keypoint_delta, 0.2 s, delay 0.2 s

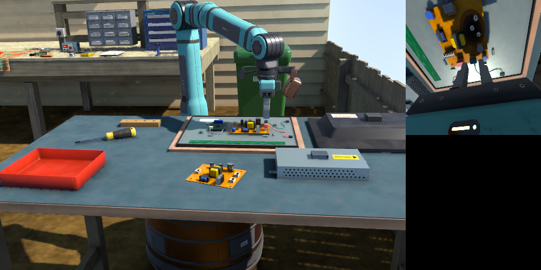R 202 375 1254, 0 100 0, 14 0 99, 25. Base. Camera 1296, -1 33 94, 100 4 0

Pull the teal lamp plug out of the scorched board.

R500524500500500499500500499 B500500500
